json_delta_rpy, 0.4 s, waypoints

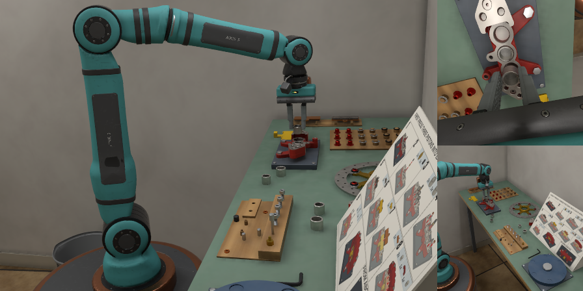R 588 173 94, 0 -1 -100, -99 14 0, 26. Camera 550 -1178 505, -15 94 -32, 99 12 -9

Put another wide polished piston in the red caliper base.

{"arm": {"position": {"x": 1.4, "y": 5.4, "z": -4.8}, "rotation": {"roll": 0.4, "pitch": -0.2, "yaw": 0.9}, "grip": 0.00}}
